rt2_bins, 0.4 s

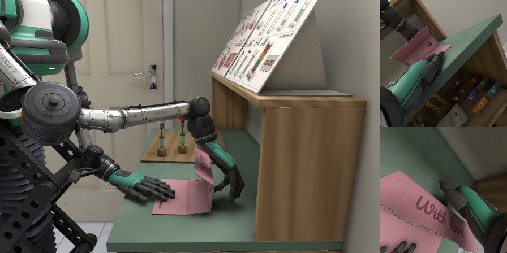R 540 -89 792, -24 -18 -95, 97 3 -25, 0, tips 64 96 80, 20 48 118, 2 95 122, -12 92 121, -31 84 110. L 345 -63 706, 41 -14 -90, -85 29 -43, 29, tips 56 -104 74, 27 -143 97, 5 -154 102, -17 -145 97, -39 -123 85. Base. Camera 504 -777 1136, -4 97 -24, 100 4 1

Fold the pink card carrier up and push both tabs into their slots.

0 128 128 128 128 128 128 255 128 128 128 128 137 131 128 128 128 128 128 128 127 132 128 128 128 128 128 128 128 217 128 128 128 128 128 128 127 128 128 128 128 128 128 128 128 128 128 128
